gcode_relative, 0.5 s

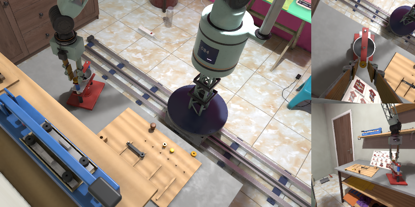R 800 -354 222, 0 0 -100, -37 93 0, 38. Camera 1284 482 1262, -49 -34 -80, -65 76 7

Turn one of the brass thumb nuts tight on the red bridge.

G91 G1 X0.0 Y-0.3 Z0.0 A-0.1 B0.0 C43.2 S38.7
